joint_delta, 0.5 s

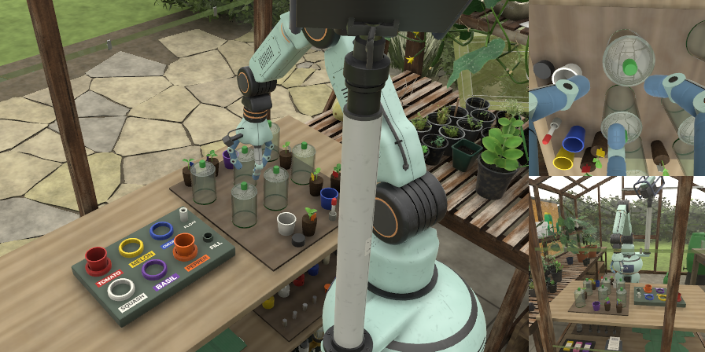R joints 7 28 107 6 41 16, 474 -45 194, 0 6 -100, 88 -47 -3, 56, tips 0 -36 146, 31 18 146, -31 18 146. Torso joints 320. Base. Camera -423 753 1076, 58 -55 -60, -68 -73 1

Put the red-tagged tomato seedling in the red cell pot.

R642514510483474458501i499499500m500500500
